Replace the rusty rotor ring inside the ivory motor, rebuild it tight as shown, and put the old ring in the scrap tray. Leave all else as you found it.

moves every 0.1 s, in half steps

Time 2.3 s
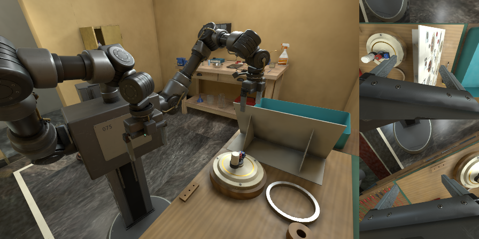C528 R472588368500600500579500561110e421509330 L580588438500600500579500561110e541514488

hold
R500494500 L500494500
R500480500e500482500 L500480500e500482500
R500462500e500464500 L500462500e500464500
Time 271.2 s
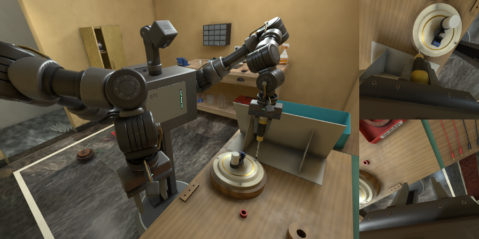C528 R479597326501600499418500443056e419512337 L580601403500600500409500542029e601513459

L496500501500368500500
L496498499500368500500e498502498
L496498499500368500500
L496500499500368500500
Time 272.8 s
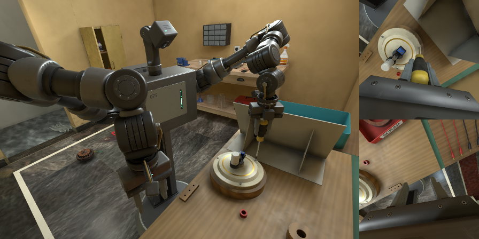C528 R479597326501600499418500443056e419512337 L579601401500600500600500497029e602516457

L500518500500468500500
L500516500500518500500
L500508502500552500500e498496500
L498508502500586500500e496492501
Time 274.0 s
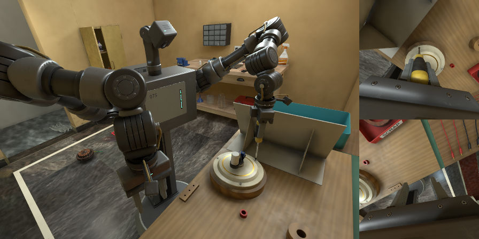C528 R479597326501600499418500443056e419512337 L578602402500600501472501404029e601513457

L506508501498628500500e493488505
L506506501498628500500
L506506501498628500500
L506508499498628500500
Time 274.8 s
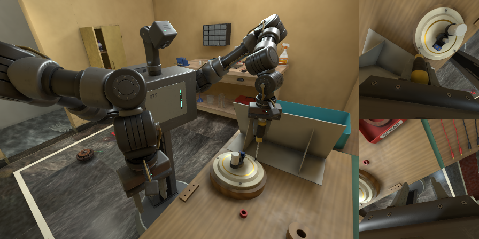C528 R479597326501600499418500443056e419512337 L579602403500600501409500542029e599511458

L505508495498628502500
L503506495498628502500
L503506495498628502500e508510500
L501506494500628502500
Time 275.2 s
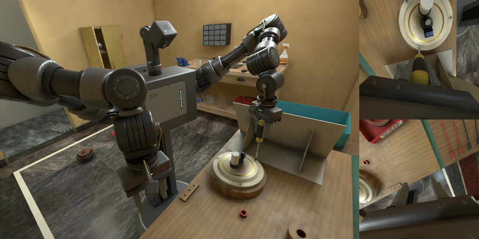C528 R479597326501600499418500443056e419512337 L580603402501600501472499596029e599511458

L501506494500620502500
L501506496498582502500
hold
hold
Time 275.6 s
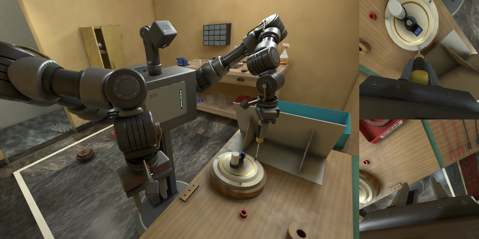C528 R479597326501600499418500443056e419512337 L580603402501600500517499598029e599511457

L500506498500502502500
hold
hold
L500496500
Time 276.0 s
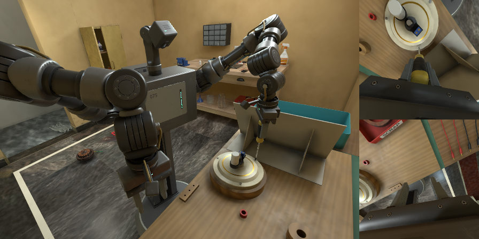C528 R479597326501600499418500443056e419512337 L580603402500600501518499598029e599511457

L500488500498492502500
L500486502498450500500
L499490504500404500500
L499496506500376500500e506506501
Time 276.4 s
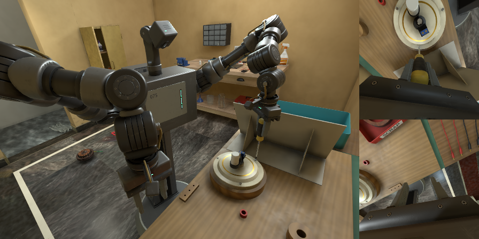C528 R479597326501600499418500443056e419512337 L580601402500600500476500597029e600511459

L497500503500370500500
L497500503500368500500
L495500503500370500500e506510499
L496498501500368500500
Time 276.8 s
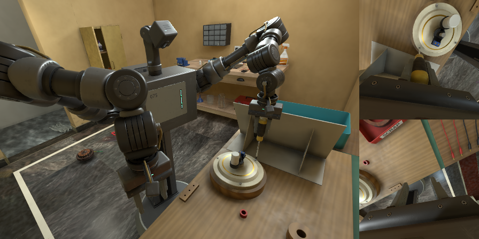C528 R479597326501600499418500443056e419512337 L580601403500600500409500542029e601513459

L494500501500368500500
L494500501500368500500e505506497
L496500499500366500500
L497498497500366500500
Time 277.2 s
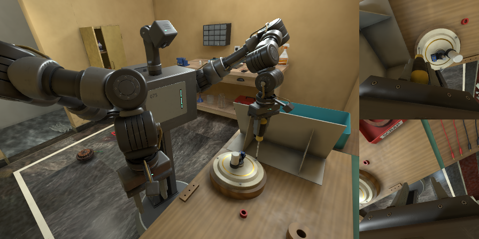C528 R479597326501600499418500443056e419512337 L579601403500600500411500455029e602515458

L497500497500368500500e503508495
L498500498500370500500e495498495
L499500496500370500500e488488497
L499498496500368500500
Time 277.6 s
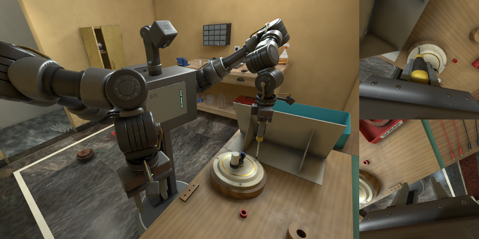C528 R479597326501600499418500443056e419512337 L578601402500600500479500402029e602515458

L499500496500366500500
L501500496500368500500e503508495
L503500497502368500500
L503498497500368500500e492490498
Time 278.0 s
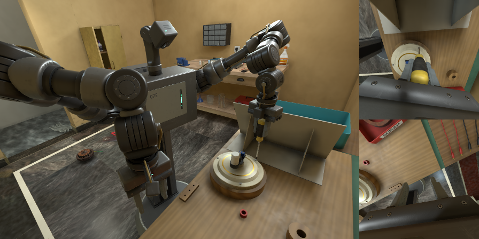C528 R479597326501600499418500443056e419512337 L579601401500600500564500423029e602516457

L502498498500368500500e492488500
L504498501500368500500
L504502501500376500500
L504512501500418500500
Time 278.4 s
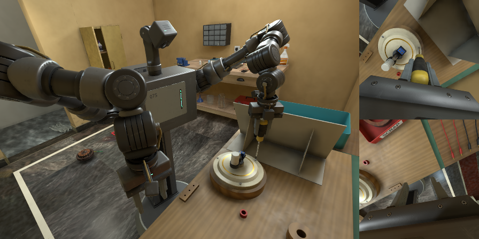C528 R479597326501600499418500443056e419512337 L579601401500600500600500497029e602516457

L502520500500468500500
L498516500500518500500e501502496
L498508500500552500500e496494499
L498508500500586500500e494494499
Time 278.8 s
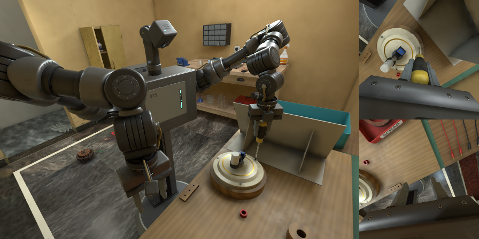C528 R479597326501600499418500443056e419512337 L579603401500600500598500482029e602516456

L498508502500610500500e496494501
L498506502500624500500e494492501
L497506503500628500500
L499506504500628500500
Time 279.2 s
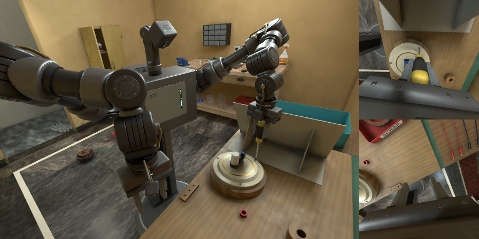C528 R479597326501600499418500443056e419512337 L578603401500600500554500416029e601515456

L499506504500628500500
L502506502500628500500
L503506503500628500500
L503506503498628500500
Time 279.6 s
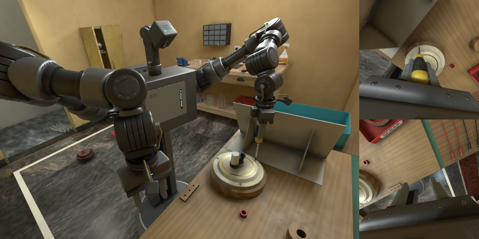C528 R479597326501600499418500443056e419512337 L578603402500600501472501404029e601514457

L503506503498628500500e497492505
L503506503498628500500
L506506501498628500500
L506506501498628500500e497492505
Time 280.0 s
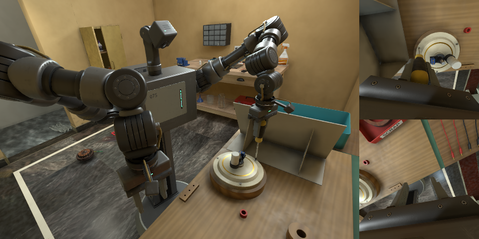C528 R479597326501600499418500443056e419512337 L578603403500600501409500459029e600513457

L506506499498628502500
L506506499498628502500
L507506497498628500500e495494503
L505506497498628500500e506506501
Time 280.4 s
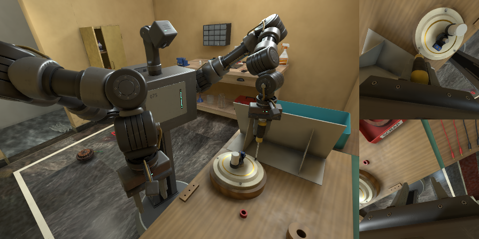C528 R479597326501600499418500443056e419512337 L579603403500600501409500541029e599511458

L505506497498628500500
L505506495498628502500
L505506495500628502500
L501506494500628502500e494494499
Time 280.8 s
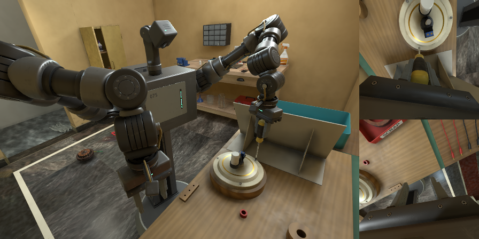C528 R479597326501600499418500443056e419512337 L580603403500600501472499596029e599511458

L501506494498622502500
L501496496500582502500
L500488498500528502500
L500486502500458500500
